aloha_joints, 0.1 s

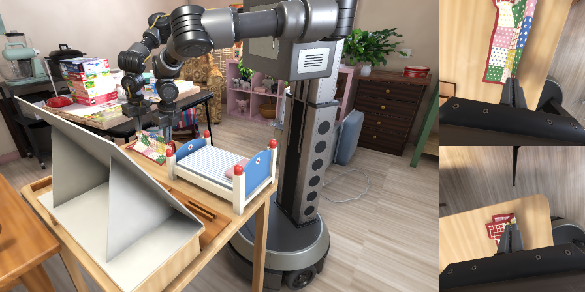R joints 89 15 -121 71 -64 2 27, 613 -227 77, 7 -12 -99, -86 -51 0, 2. L joints 89 -7 -119 79 -53 -1 119, 511 -59 77, 9 -15 -99, -86 -51 0, 2. Torso joints 724. Base. Camera 610 848 491, -29 -84 -46, -94 34 -3
[1.553, -0.128, -2.077, 1.387, -0.922, -0.013, 2.083, 0.02, 1.562, 0.270, -2.114, 1.238, -1.110, 0.038, 0.467, 0.02, 0.724, 0.000, 0.000, 0.000]

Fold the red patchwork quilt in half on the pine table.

[1.481, -0.172, -2.089, 1.394, -0.916, -0.093, 2.121, 0.05, 1.512, 0.342, -2.118, 1.350, -1.072, -0.058, 0.502, 0.04, 0.724, 0.000, 0.000, 0.000]
